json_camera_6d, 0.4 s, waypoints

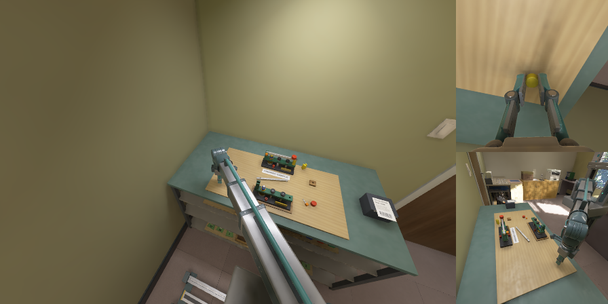R -51 177 976, 0 73 69, -6 68 -73, 19. Base. Camera 844, 0 -73 -69
{"arm": {"position": [-0.051, 0.177, 0.976], "rotation": [0.998, 0.038, -0.041, -0.056, 0.684, -0.727], "gripper": 0.019}, "base": [0.000, 0.000, 0.000]}

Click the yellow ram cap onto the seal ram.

{"arm": {"position": [0.084, 0.146, 0.878], "rotation": [0.999, 0.023, -0.031, -0.039, 0.686, -0.727], "gripper": 0.000}, "base": [0.000, 0.000, 0.000]}
